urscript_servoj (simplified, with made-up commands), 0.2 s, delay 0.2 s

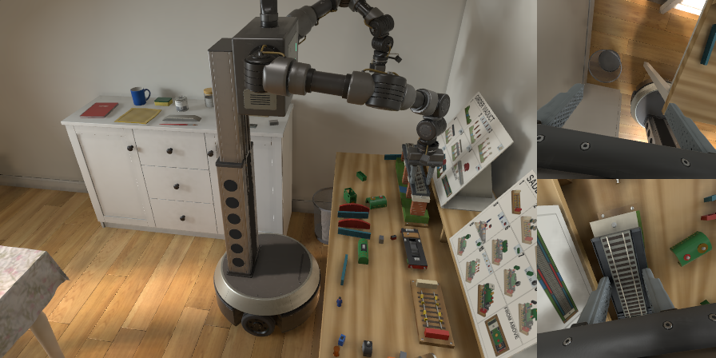R joints 88 12 -114 63 -66 9 52, 621 -180 941, 0 0 -100, -100 -1 0, 43. L joints -55 131 32 106 -55 13 140, 481 440 1060, 0 0 -100, 0 -100 0, 110. Torso joints 855. Base. Camera 327 -1422 1716, -17 82 -54, 98 19 -3
right: servoj([1.5308, 0.2177, -1.9974, 1.0938, -1.1594, 0.1580, 0.9129])
right: rq_move(156)
left: servoj([-0.9685, 2.2850, 0.5588, 1.8532, -0.9629, 0.2272, 2.4402])
left: rq_move(0)
set_torso([0.855])
set_base([0.000, 0.000, 0.0000])

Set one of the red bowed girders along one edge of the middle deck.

right: servoj([1.5792, 0.2672, -1.9779, 1.2292, -1.1861, 0.1383, 0.8957])
right: rq_move(211)
left: servoj([-0.9678, 2.2845, 0.5589, 1.8563, -0.9630, 0.2250, 2.4422])
set_base([0.000, 0.000, -0.0002])
